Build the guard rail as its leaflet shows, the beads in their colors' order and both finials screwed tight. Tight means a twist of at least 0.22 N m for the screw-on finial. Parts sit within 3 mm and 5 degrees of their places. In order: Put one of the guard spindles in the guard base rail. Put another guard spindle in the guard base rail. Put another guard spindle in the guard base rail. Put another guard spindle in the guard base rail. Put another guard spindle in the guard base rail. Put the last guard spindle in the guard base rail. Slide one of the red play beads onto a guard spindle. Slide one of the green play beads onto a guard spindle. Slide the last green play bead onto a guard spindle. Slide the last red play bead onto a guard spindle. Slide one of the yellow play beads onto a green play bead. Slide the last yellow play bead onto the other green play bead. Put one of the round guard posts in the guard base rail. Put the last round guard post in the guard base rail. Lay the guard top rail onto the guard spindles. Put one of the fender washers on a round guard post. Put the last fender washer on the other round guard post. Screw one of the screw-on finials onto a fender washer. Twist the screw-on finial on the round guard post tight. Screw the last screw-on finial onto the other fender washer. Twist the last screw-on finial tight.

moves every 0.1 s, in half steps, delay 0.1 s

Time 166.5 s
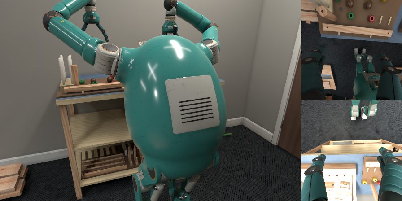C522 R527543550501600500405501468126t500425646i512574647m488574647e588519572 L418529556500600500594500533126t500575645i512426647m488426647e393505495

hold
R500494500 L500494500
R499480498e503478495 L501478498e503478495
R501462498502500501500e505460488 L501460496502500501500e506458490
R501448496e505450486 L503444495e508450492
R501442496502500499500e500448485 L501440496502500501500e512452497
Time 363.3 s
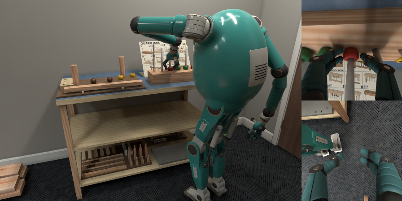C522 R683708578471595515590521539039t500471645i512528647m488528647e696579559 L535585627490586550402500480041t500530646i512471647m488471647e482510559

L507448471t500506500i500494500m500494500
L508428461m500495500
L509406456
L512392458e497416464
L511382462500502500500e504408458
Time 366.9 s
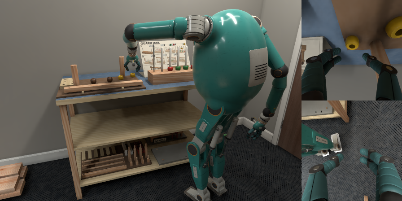C522 R683708578471595515590521539039t500471645i512528647m488528647e696579559 L463592646492584554401500485052t500535646i512466647m488466647e476519545

L499528502502498499500
L498540501
L500542500
L500534500
L500520500
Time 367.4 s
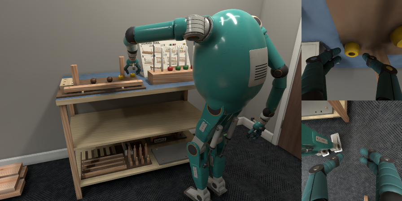C522 R683708578471595515590521539039t500471645i512528647m488528647e696579559 L463601646492584554401500484052t500535646i512466647m488466647e477525546

L500510500
hold
hold
Lt500495500i500504500m500504500
Li500505500m500505500
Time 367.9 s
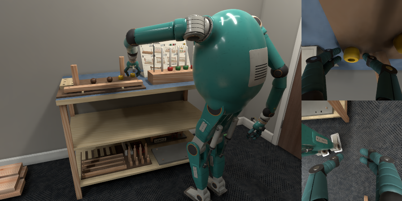C522 R683708578471595515590521539039t500471645i512528647m488528647e696579559 L463603646492584554401500484049t500533646i512467647m488467647e477526546

Lt500495500i500505500m500505500
Lt500494500i500505500m500505500
Lt500494500i500505500m500505500
Lt500494500i500505500m500505500
Lt500494500i500501500m500505500
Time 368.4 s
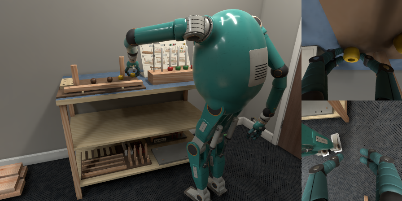C522 R683708578471595515590521539039t500471645i512528647m488528647e696579559 L463603646492584554401500484036t500526646i512472647m488474647e477526546

Lt500494500m500505500
Lt500498499i500502499m500501499
Lt500496499i500506499m500503499
Lt500494497i500509498m500506498
Lt500492497i500510498m500508498
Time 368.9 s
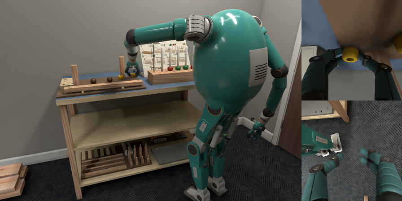C522 R683708578471595515590521539039t500471645i512528647m488528647e696579559 L463603646492584554401500484032t500522645i512472647m488475647e477526546

hold
L498498501i500510498m500508498
L498488499
L498472499
L500450500
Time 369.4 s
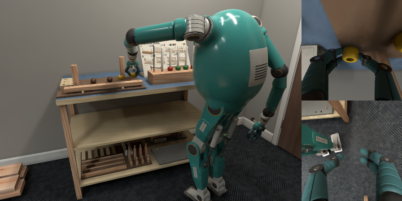C522 R683708578471595515590521539039t500471645i512528647m488528647e696579559 L462600646491584554401500484031t500522645i512474647m488476646e476524545

L506432500e494456491
L512408499
L523390500
L539384498500498500500
L554386494
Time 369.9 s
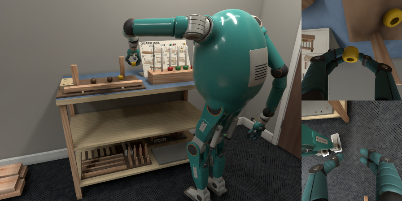C522 R683708578471595515590521539039t500471645i512528647m488528647e696579559 L468574646491583555401500483031t500523645i512474647m488476646e475510541

L571394494e501434489
L585406492e508438498
L597420491498498501500
L605428491
L615448491
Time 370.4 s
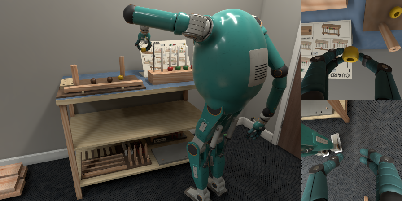C522 R683708578471595515590521539039t500471645i512528647m488528647e696579559 L494549643490583554402500482031t500523645i512474647m488476646e476494541

L619454490
L623462489
L623470489499498498500e529464546
L626474490
L626476490
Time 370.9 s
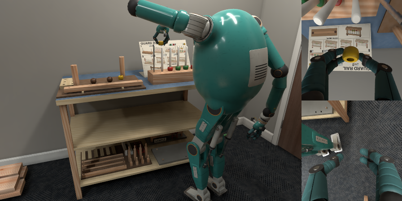C522 R683708578471595515590521539039t500471645i512528647m488528647e696579559 L524540641490583554402500481031t500523645i512474647m488476646e483485552

L626478490
L625478488
L621482489
L611488490e570468562
L587498492498498501500e561476550
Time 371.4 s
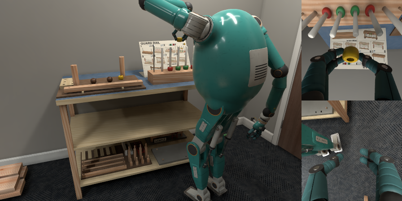C522 R683708578471595515590521539039t500471645i512528647m488528647e696579559 L557535638490584554402500481031t500523645i512474647m488476646e499477569

L559506495
L531512498
L508516500
L500512500
hold
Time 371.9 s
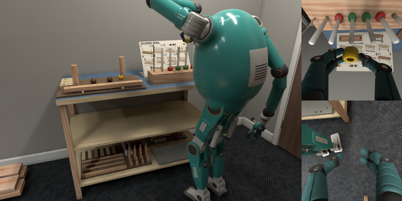C522 R683708578471595515590521539039t500471645i512528647m488528647e696579559 L565538637489584553402500480031t500523645i512474647m488476646e505477575

L500502500
hold
hold
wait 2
L498508501499500498500
L499518502497500497500
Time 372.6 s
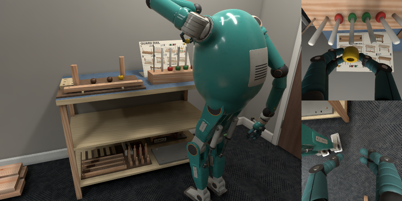C522 R683708578471595515590521539039t500471645i512528647m488528647e696579559 L565538637489584553402500480031t500523645i512474647m488476646e504478575

L499526502495500497500
L499530504495500497500
L499530502
L498530501499500498500
L500536500
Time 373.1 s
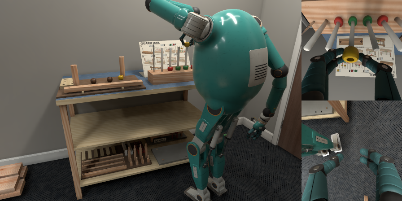C522 R683708578471595515590521539039t500471645i512528647m488528647e696579559 L565547637491586551402502480031t500523645i512474647m488476646e503483577

L500542500
L499552498
L499558498
L500566500e504534515
L502572499
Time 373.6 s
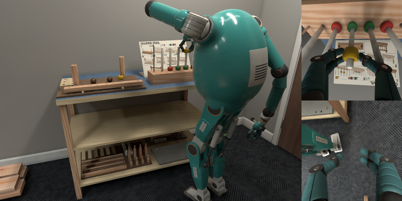C522 R683708578471595515590521539039t500471645i512528647m488528647e696579559 L565561637491586551402502480031t500523645i512474647m488476646e503491580

L499572498
L499566498
L500554500
L500540500
L500524500
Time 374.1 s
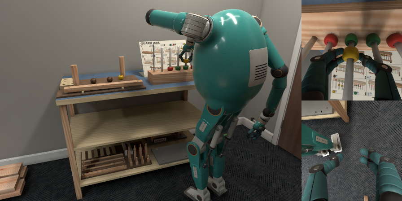C522 R683708578471595515590521539039t500471645i512528647m488528647e696579559 L565577637491586551402502480031t500523645i512474647m488476646e504502583

L500514500
L500506500
hold
L500500500
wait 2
L500502500
L500506500t500494499i500506498m500505499
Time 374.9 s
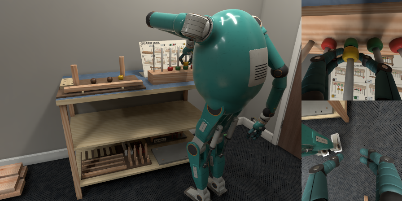C522 R683708578471595515590521539039t500471645i512528647m488528647e696579559 L564579637491586551402502480031t500523645i512474647m488476646e504504583

Lt500498500i500502500m500502500
Lt500501500i500499500m500499500
Lt500502500i500497500m500498500
Lt500503500i500496500m500496500
Lt500503500
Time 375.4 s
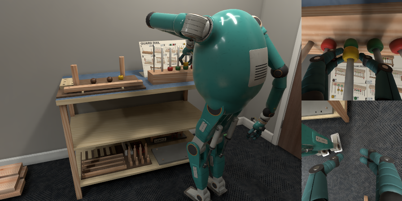C522 R683708578471595515590521539039t500471645i512528647m488528647e696579559 L564580637491586551402502480035t500525645i512472647m488474647e504504583

Lt500503500i500499500
Lt500503500
Li500501500
L498500501
L498498501t500501500
L499490496
L501478489
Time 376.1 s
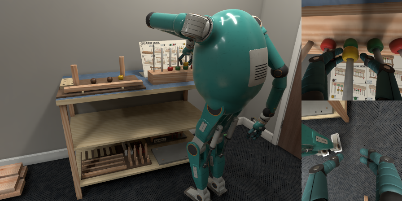C522 R683708578471595515590521539039t500471645i512528647m488528647e696579559 L564579637492586550402502480041t500529646i512471647m488472647e504503583

L503462481
L504450474
L504446474
L503448479e499456490
L503460489e502464491
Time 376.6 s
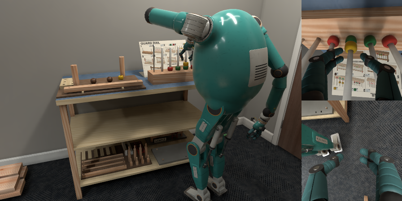C522 R683708578471595515590521539039t500471645i512528647m488528647e696579559 L565567631491586551402502480041t500530646i512471647m488472647e502494580

L503476495
L500488500
L500498500
hold
hold
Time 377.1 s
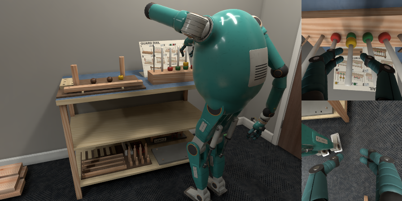C522 R683708578471595515590521539039t500471645i512528647m488528647e696579559 L566563630491586551402502480041t500530646i512471647m488472647e503492579

L500500500
Le492526502
Le486552502
Le486564502
Le490562501
Le492554502
